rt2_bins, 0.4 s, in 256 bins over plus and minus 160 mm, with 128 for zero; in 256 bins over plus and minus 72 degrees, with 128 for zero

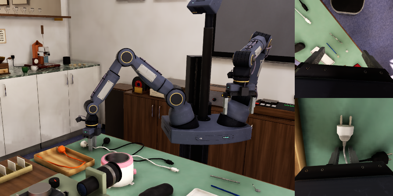R 86 -650 12, 0 0 -100, -85 53 0, 26. L 445 -21 300, 0 0 -100, 0 100 0, 110. Camera 1625 -618 657, -96 16 -24, 16 99 2

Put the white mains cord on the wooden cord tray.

0 128 128 128 129 128 128 255 128 128 128 128 128 128 0
